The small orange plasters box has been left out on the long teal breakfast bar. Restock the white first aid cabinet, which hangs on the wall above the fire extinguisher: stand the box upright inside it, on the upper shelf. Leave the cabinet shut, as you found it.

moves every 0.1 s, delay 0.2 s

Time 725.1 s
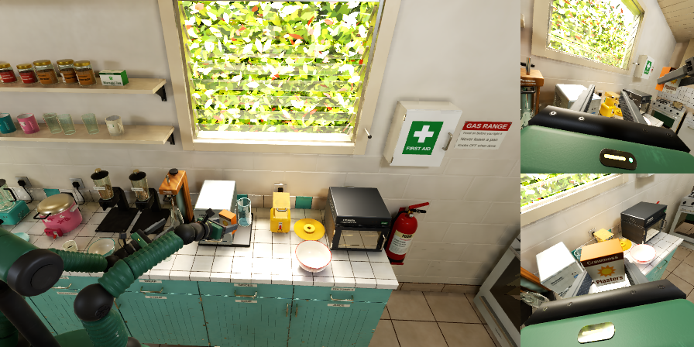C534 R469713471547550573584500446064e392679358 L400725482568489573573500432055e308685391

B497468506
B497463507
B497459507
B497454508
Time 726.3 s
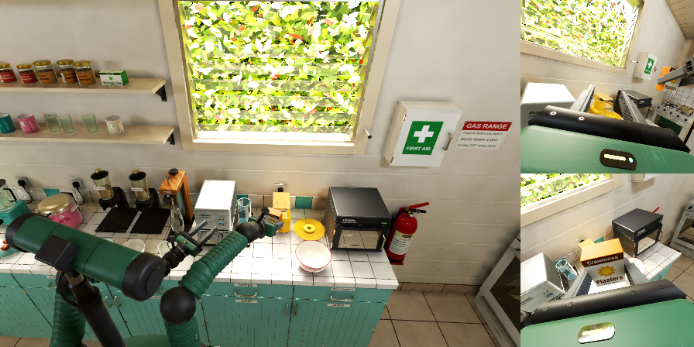C534 R519713475541550576588500452064e446679357 L450725481562489578578500438055e361685383

R501499498 B495428513
B495428514
B495427514
B495427514
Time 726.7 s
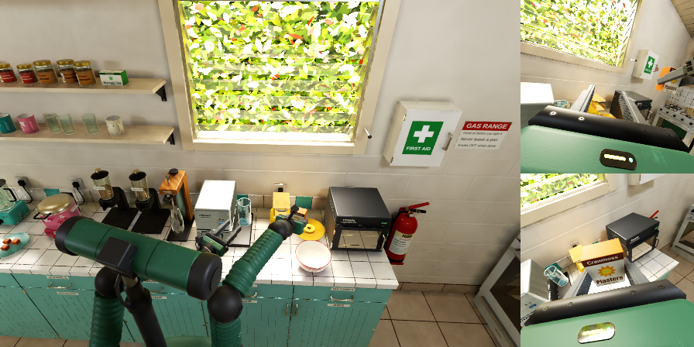C534 R549714479538550578590500456064e485679358 L479725481558489581581500441055e397685380

B495427514
B495428513
B495429513
B495430513
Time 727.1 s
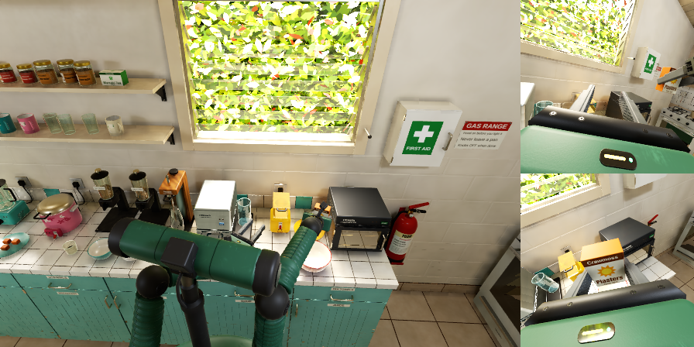C534 R572714484535550579592500460064e508679360 L502725483555489583583500445055e420685379

B495432512
B496435512
B496438512
B496441511
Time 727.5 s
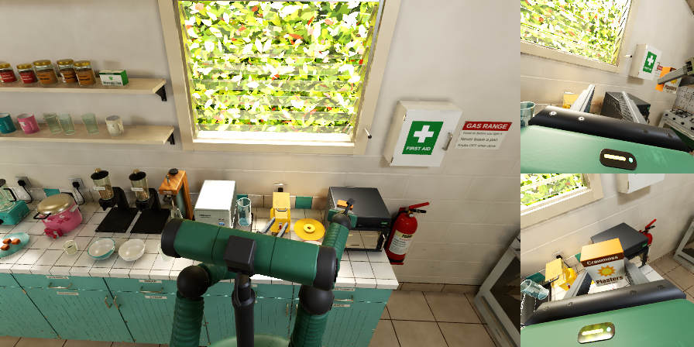C534 R598714489532550580593500463064e538679363 L528725486552489585585500448055e450685379

B496445510
B496449510
B496452509
B497457508
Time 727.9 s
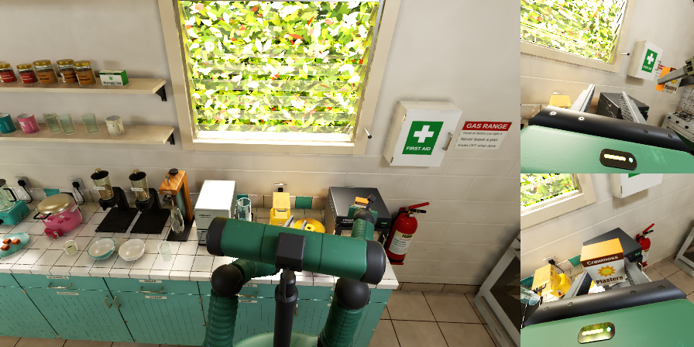C534 R618714495529550581594500466064e563679366 L548725490549489587587500451055e474685379

B497462507
B497466506
B498471505
B499477504
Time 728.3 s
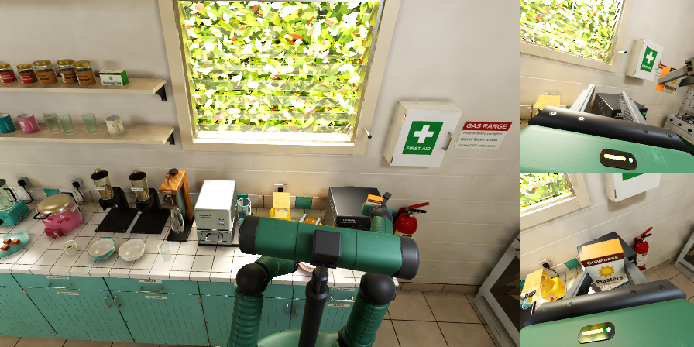C534 R633714499527550582595500469064e582679369 L563725492547490588588500453055e493685380

B499483503
B499488503
B499493502
hold
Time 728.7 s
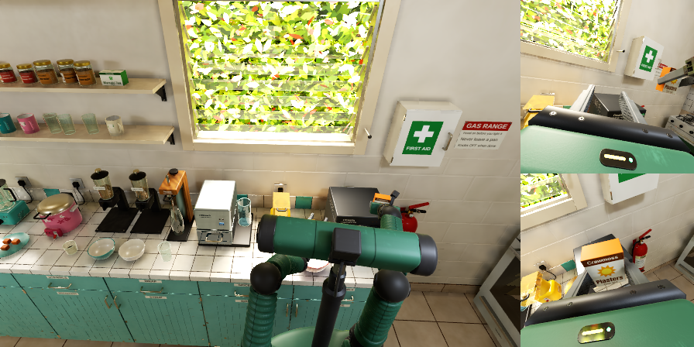C534 R641714502526550583595500470064e593679372 L571725494546490588589500454055e504685381

B500496500
B499490501
B499484503
B499479504
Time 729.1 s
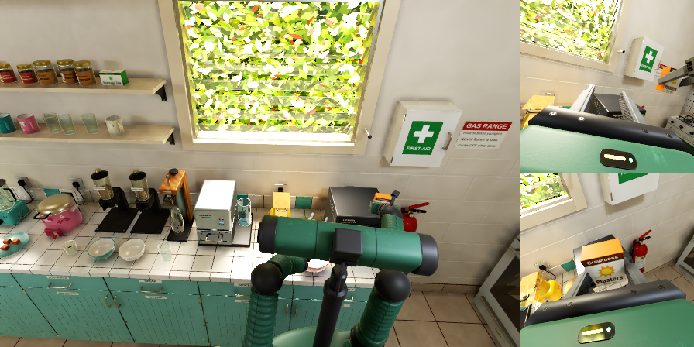C534 R640713502526550583595500470064e596679372 L571725494546489588589500454055e506685381

B498473505
B497468505
B497464506
B497460507
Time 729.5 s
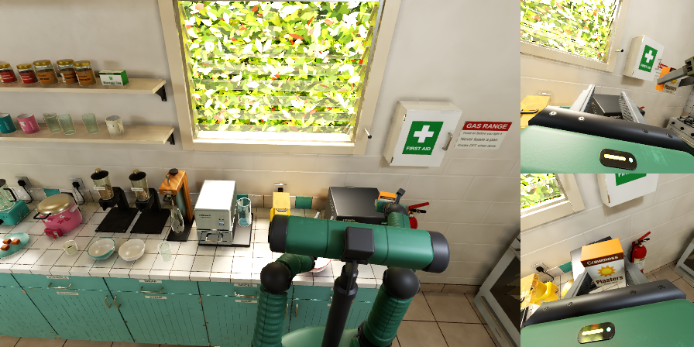C534 R650713505525550583596500471064e607679375 L581725496544489589589500455055e517685383

B497455508
B497451509
B496447509
B496443510
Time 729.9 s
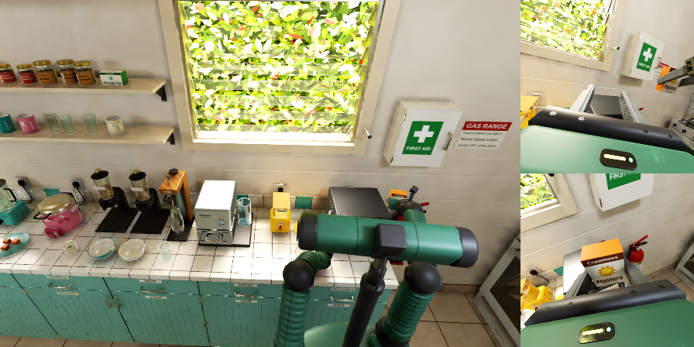C534 R663713509523550583596500473064e620679378 L594725499543489590590500457055e530685384

B496439510
B496436511
B495434511
B495431512
